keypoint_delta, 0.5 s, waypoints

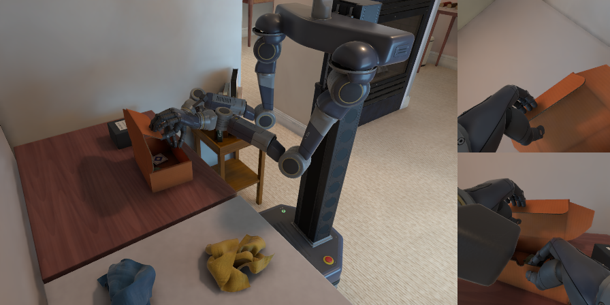R -200 673 1045, 9 70 -71, -83 -34 -44, 3, tips 15 35 125, 20 54 127, 4 52 125, -13 50 122, -25 53 109. L -238 557 945, -78 47 -41, 41 88 22, 40, tips 15 -19 124, 21 -74 126, 4 -75 126, -12 -75 121, -27 -77 109. Base. Camera 748, 0 56 83, 100 0 0

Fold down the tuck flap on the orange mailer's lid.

R480440514529520523464499493t500484500i501521499m500522500r500524500l497524500 L527472514510511506507523504t500500500i500501500m500502500r500499500l500500500 B500500500
